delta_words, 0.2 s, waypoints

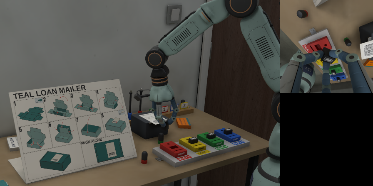R 122 576 1486, 17 98 0, 33 -6 94, 18, tips 0 -16 145, 15 8 146, -16 8 146. Base. Camera 702, 2 30 95, 100 -5 0

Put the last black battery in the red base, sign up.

R right 11 down 5 near 11 tipaway 3 cw 15 tipright 1 close 15t500510495i483493490m516495492 B500500500
